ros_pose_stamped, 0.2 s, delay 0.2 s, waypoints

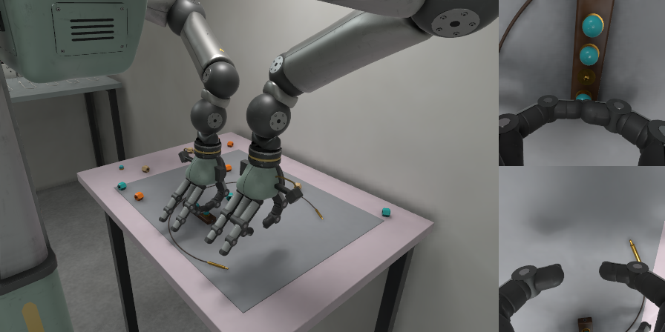R 268 -241 66, -7 0 -100, -100 -1 7, 29, tips 0 -25 129, 23 103 129, 0 22 131, -23 100 131. L 267 -61 20, -8 0 -100, 100 2 -8, 0, tips 0 7 125, 23 -99 132, 0 -5 127, -23 -97 134. Base. Camera -137 -668 487, 60 67 -43, 75 -66 2
right_pose: {position: {x: 0.2682, y: -0.2405, z: 0.0655}, orientation: {x: 0.711, y: -0.702, z: -0.025, w: 0.026}}
right_gripper: {position: 0.0293}
right_thumb: {thumb_x: 0.0000, thumb_y: -0.0245, thumb_z: 0.1287}
right_index: {index_x: 0.0230, index_y: 0.1025, index_z: 0.1291}
right_middle: {middle_x: 0.0000, middle_y: 0.0224, middle_z: 0.1305}
right_ring: {ring_x: -0.0230, ring_y: 0.1004, ring_z: 0.1312}
left_pose: {position: {x: 0.2672, y: -0.0615, z: 0.0196}, orientation: {x: -0.700, y: -0.713, z: 0.027, w: 0.027}}
left_gripper: {position: 0.0000}
left_thumb: {thumb_x: 0.0000, thumb_y: 0.0075, thumb_z: 0.1246}
left_index: {index_x: 0.0230, index_y: -0.0989, index_z: 0.1324}
left_middle: {middle_x: 0.0000, middle_y: -0.0051, middle_z: 0.1266}
left_ring: {ring_x: -0.0230, ring_y: -0.0972, ring_z: 0.1339}
base: {forward: 0.0000, left: 0.0000, turn_left: 0.000}

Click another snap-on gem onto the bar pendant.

right_pose: {position: {x: 0.2689, y: -0.2415, z: 0.0652}, orientation: {x: 0.711, y: -0.702, z: -0.025, w: 0.026}}
right_gripper: {position: 0.0287}
right_thumb: {thumb_x: 0.0000, thumb_y: -0.0238, thumb_z: 0.1294}
right_index: {index_x: 0.0230, index_y: 0.1028, index_z: 0.1288}
right_middle: {middle_x: 0.0000, middle_y: 0.0227, middle_z: 0.1306}
right_ring: {ring_x: -0.0230, ring_y: 0.1038, ring_z: 0.1279}
left_pose: {position: {x: 0.2672, y: -0.0615, z: 0.0156}, orientation: {x: -0.704, y: -0.709, z: 0.027, w: 0.031}}
left_thumb: {thumb_x: 0.0000, thumb_y: -0.0140, thumb_z: 0.1098}
left_index: {index_x: 0.0230, index_y: -0.0905, index_z: 0.1394}
left_middle: {middle_x: 0.0000, middle_y: 0.0295, middle_z: 0.0970}
left_ring: {ring_x: -0.0230, ring_y: -0.0882, ring_z: 0.1398}
base: {forward: -0.0003, left: -0.0004, turn_left: 0.000}
